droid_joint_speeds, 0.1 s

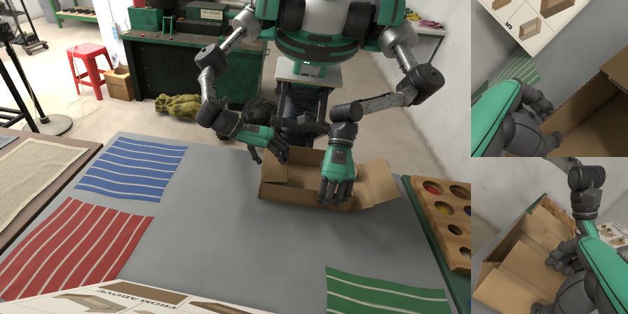R joints 63 34 -50 62 -63 77 99, 572 -110 874, -1 42 -91, -4 91 42, 56, tips 15 12 124, 21 82 126, 4 83 125, -12 82 122, -28 84 109. L joints 75 21 -75 76 32 -64 55, 661 39 846, 11 4 -99, -99 9 -11, 16, tips 15 -31 124, 21 -63 125, 8 -62 125, -12 -61 121, -28 -61 109. Torso joints 229. Base. Camera 1157 -123 1357, -75 -12 -65, -19 98 5

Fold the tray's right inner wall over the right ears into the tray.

[0.00, 0.00, 0.00, 0.00, 0.00, 0.00, 0.00, 0.43, 0.000, 0.000, 0.000, 0.000, 0.000, 0.000, 0.000, 0.000, 0.000, 0.000, 0.000, 0.000, 0.000, 0.000, 0.000, 0.00, 0.00, 0.00, 0.00, 0.00, 0.00, 0.00, 0.64, 0.000, 0.000, 0.000, 0.000, 0.000, 0.000, 0.000, 0.000, 0.000, 0.000, -0.057, 0.002, 0.000, 0.000, 0.000, 0.000, 0.000, 0.000, 0.00]
